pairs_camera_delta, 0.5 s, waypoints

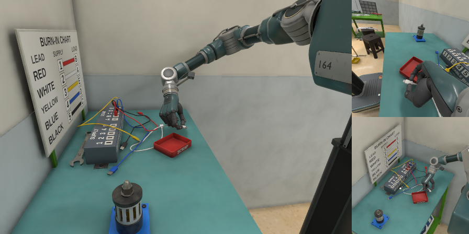R 23 44 761, 40 90 17, -38 33 -86, 2, tips 18 34 106, 19 57 109, 7 46 62, -10 43 56, -22 42 51. Base. Camera 1194, 4 -92 -39

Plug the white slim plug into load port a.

position x=+2 y=+16 z=-32 rotation rx=-0.8 ry=+15.4 rz=+6.5 grip=-2 thumb thumb_x=+1 thumb_y=+8 thumb_z=-4 index index_x=+1 index_y=-9 index_z=-5 middle middle_x=+0 middle_y=+0 middle_z=+0 ring ring_x=+0 ring_y=+0 ring_z=+0 little little_x=+0 little_y=+0 little_z=+0 | base forward=+0 left=+0 turn_left=+0.0
